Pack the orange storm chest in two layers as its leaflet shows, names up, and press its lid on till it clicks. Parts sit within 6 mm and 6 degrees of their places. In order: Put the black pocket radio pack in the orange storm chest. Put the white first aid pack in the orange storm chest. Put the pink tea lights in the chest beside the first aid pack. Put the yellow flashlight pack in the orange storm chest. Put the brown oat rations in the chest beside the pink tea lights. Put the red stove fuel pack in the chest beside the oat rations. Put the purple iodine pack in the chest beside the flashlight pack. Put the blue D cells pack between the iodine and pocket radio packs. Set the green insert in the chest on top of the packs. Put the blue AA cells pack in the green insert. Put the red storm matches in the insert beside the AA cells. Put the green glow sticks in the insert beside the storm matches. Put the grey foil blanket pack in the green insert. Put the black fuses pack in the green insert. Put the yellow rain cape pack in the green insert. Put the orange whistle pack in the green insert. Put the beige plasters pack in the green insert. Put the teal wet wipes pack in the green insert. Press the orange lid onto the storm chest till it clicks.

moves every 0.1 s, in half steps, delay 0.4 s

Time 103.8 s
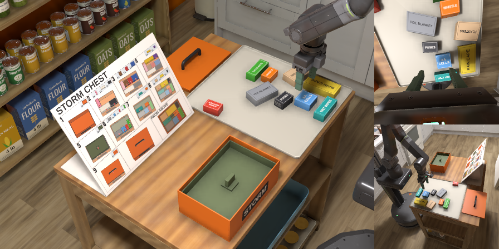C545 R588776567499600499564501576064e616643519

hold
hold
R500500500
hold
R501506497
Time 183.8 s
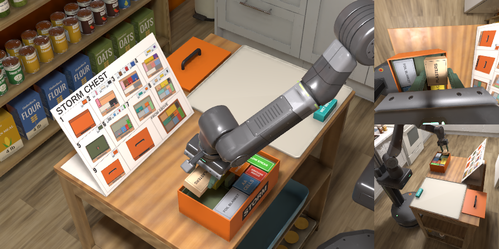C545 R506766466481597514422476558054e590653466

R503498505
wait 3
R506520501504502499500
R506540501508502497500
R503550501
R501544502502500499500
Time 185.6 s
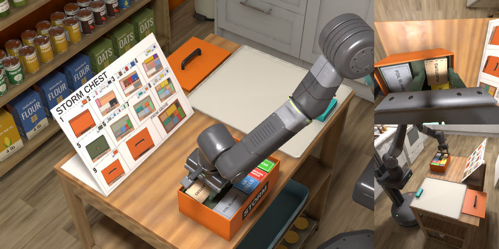C545 R506780467483597518422476558064e583660463

R505504504
R503504505
R499500506
R497498507
R496498505
R498498504
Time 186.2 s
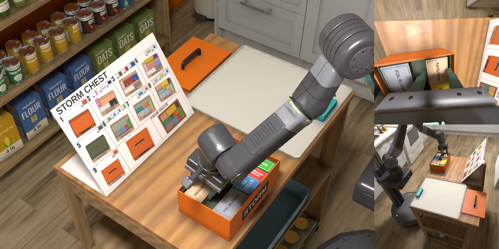C545 R506780467483597518422476558051e583660463

hold
hold
hold
R503474501
R504448499498500501494
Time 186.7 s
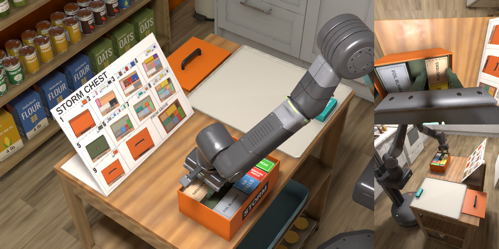C545 R505780468483597518422476558051e582660464

R513440505
R526450516
R547466541499500498500
R567478561497500495500
R578490573497500495500
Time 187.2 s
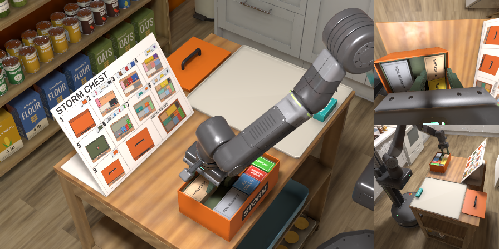C545 R505774468483597517422476558051e585658465

R582496575497500495500
R582500575497500495500
R581500573497500495500
R581498573497500495500
R580498576495500496500
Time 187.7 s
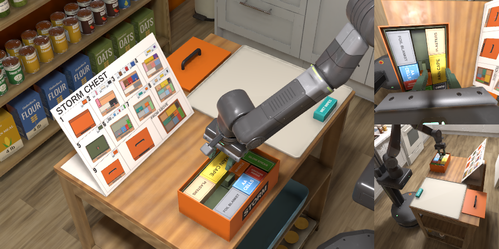C545 R520767482485598515421479558045e596648472

R582500575495500496500
R582500575497500495500
R582498575498500494500
R579498574497500495500
R579500574498500497500
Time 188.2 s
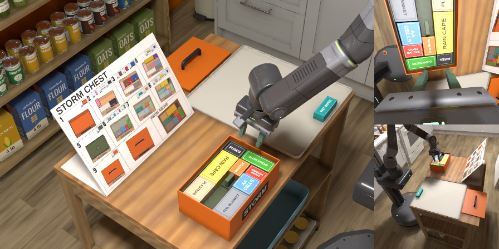C545 R542767502488599511420484559045e608641483

R579500574497500495500
R581500573497500495500
R582498575497500495500
R580498576497500495500
R579500574498500494500
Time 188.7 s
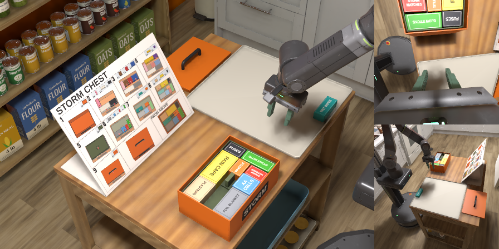C545 R563767521492599507420489559045e619637491

R579504574498500494500
R579512574497500495500
R577524571497500495500
R570538568498500494500
R557560556
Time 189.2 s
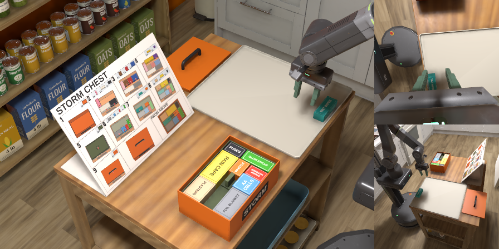C545 R584767541496600503419495559045e627636499

R544576543499500496500
R526572524
R509552510
R503526501
R502508499
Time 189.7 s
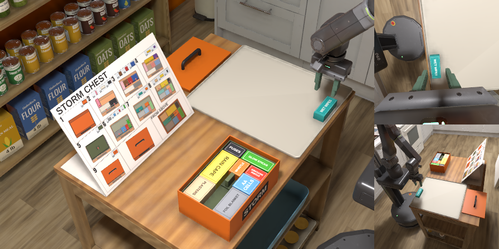C545 R602778558499600500419499559045e624639513

hold
hold
hold
hold
R499500496
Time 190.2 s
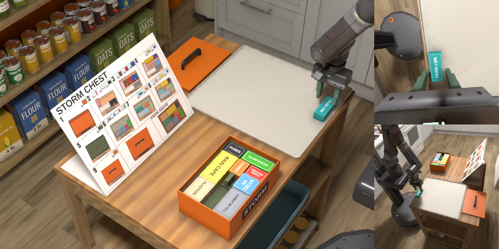C545 R605788561500600500419500559045e617645524

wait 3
R503516501
R503532501498502501500
R503536501
R500528500
R501516497
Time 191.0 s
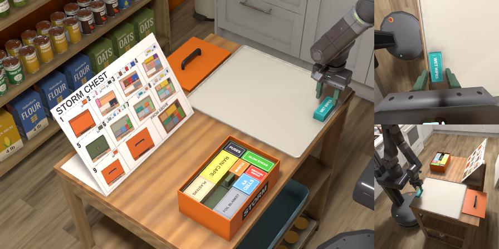C545 R605788560500600500419500559045e616645523

hold
hold
R502498499501500502484
R502500499
hold
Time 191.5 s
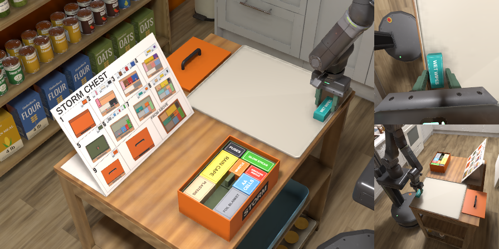C545 R605795561500600499420500560045e611649530

hold
hold
hold
hold
R500500500500500500504
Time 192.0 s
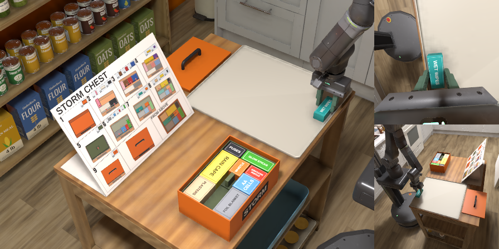C545 R605795560500600500420500560036e611649530

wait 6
R501472497
R499442496
R495416489
R485404481
R468406464
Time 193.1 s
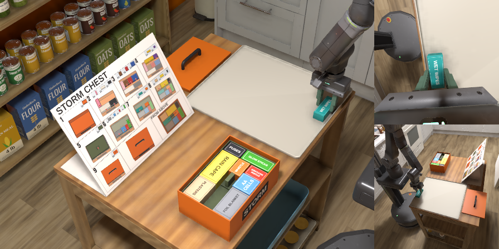C545 R605795561499600500420500560036e611649530

R454422446
R441446434
R432466425
R427482421
R426492419
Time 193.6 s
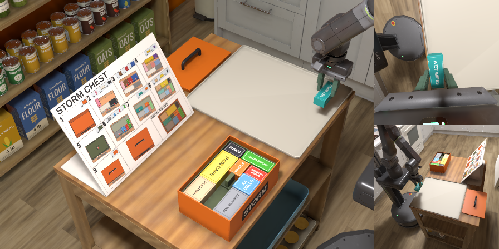C545 R601774556499600500420499560036e625638511

R425500418
R425502418
R425502418
R425500418
R427500417
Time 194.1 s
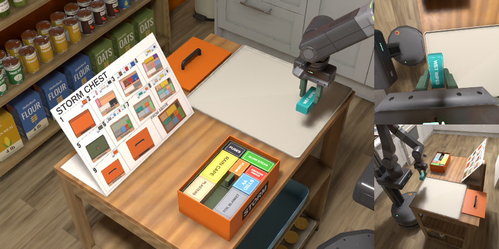C545 R584766537500600500420500560036e628635498

R425502418
R425502418
R426502419
R426500419
R425500418
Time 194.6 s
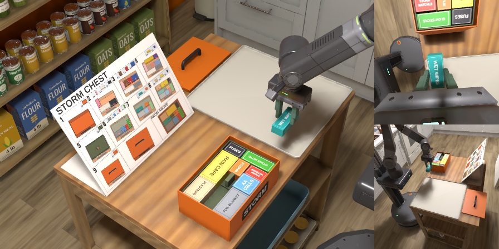C545 R564766515500600500420500560036e620637491

R425500418
R426500419499500503500
R426500419
R429500420
R427500421
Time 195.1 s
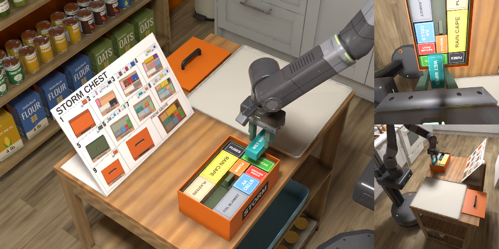C545 R544766493500600500420500560036e608641483

R432502425
R449508443
R468510464
R486506483
R497502495
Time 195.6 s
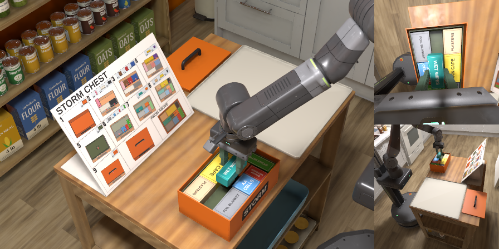C545 R524766471499600500420499560036e596648473

hold
hold
hold
hold
R504496502
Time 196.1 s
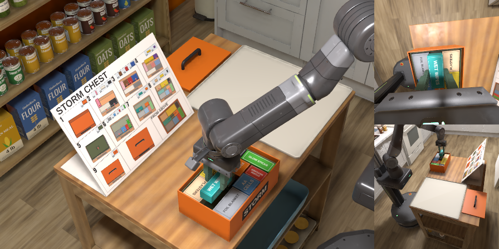C545 R515768462499600500420499560036e590653468

R505496504
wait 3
R502518499
R499538498
R500546500
R503542501
R503532501
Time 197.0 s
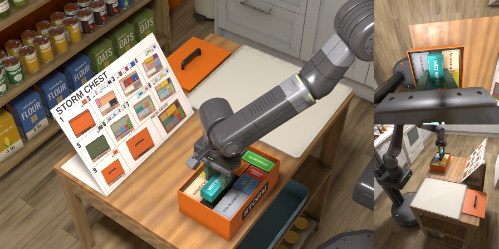C545 R516768463499600500420499560036e590653468

R503524501500500500510
R503512501500500500503
hold
hold
hold
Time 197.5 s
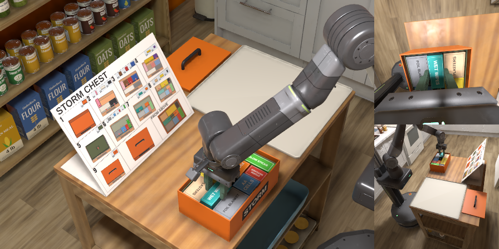C545 R515778462499600500420499560036e585657466

hold
hold
hold
hold
hold
hold
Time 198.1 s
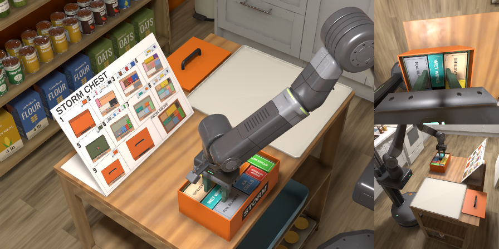C545 R515780462499600500420499560046e584658466

R501474502500500500491
R501450504
R500440524499500503500
R500450550501500502500
R496466580502500503500
R494482598503500505500
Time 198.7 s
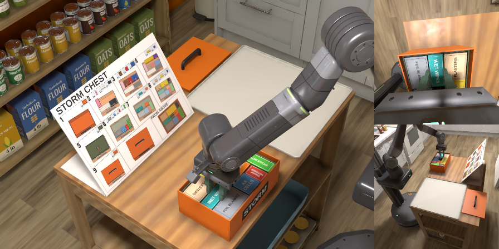C545 R515778462500600500420500560030e585657466

R493494608503500505500
R493498608505500504500
R493498608505500504500
R493498608503500505500
R493498611503500505500
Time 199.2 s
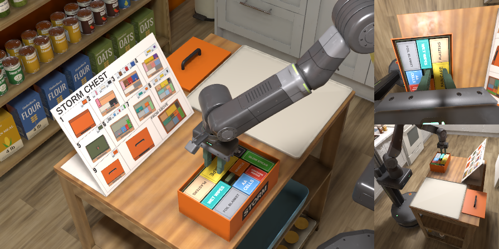C545 R514768478497600501420497559030e590652475

R495498610505500504500
R493498608506500506500
R493498608504500507500
R493498608503500505500
R495498607505500504500
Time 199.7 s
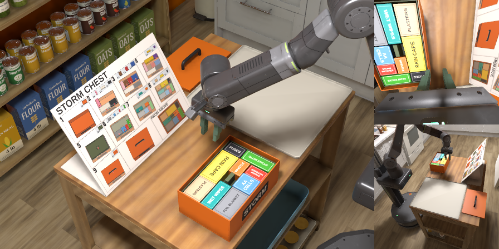C545 R512767507493600504420492559030e588653488

R493498608506500506500
R493496608
R493498608503500505500
R493498608504500507500
R495498607504500507500
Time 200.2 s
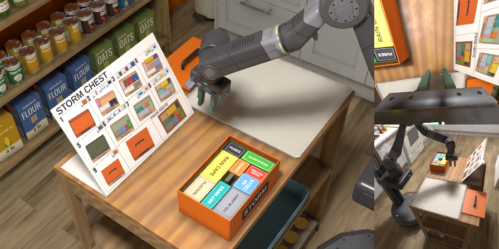C545 R509768536489599508420487559030e585656501

R493498608505500504500
R493498608505500504500
R493498608503500505500
R493498608504500507500
R493498608506500506500
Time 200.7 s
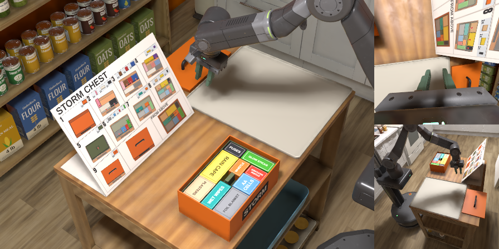C545 R507767565484598511421481558030e582661515

R494500605505500504500
R494502605503500505500
R492512607503500505500
R493522604504500507500
R494542591
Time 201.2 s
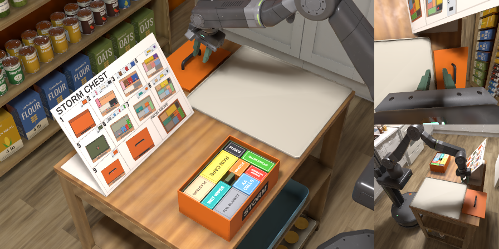C545 R505767595480597514422475557030e579672530

R495554575505502504500
R497556546
R499544520
R501524504501500502500
hold
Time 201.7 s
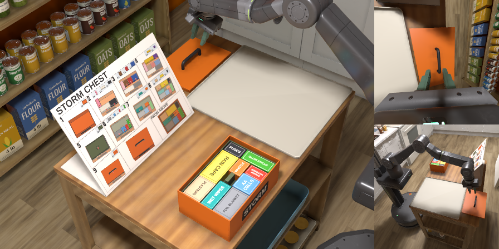C545 R502773622476596516423471556030e576690546

hold
hold
hold
hold
R501498494
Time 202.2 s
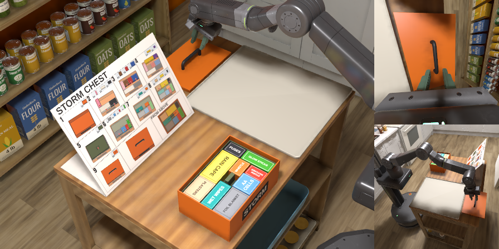C545 R502783629475595518423469556030e574699550

hold
hold
R501498497
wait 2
R489516491
R477534484
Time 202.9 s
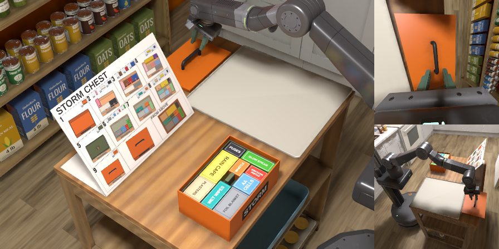C545 R502783629475595518423469556030e574699550

R470546484
R474544491
R482542495
R489534502
R495518503
